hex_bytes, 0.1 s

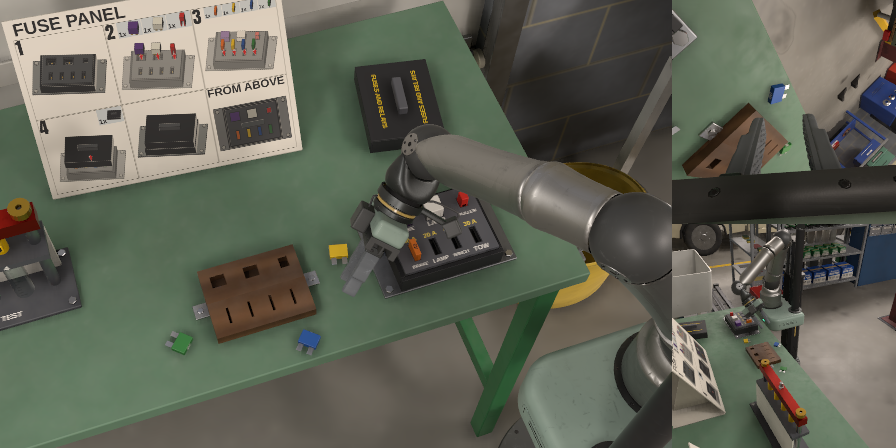R 44 1247 655, -47 70 -54, 3 -60 -80, 34. Camera 2161, 2 86 52, 100 -2 0

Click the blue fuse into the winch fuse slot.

7AD81E8777B786658AB1B
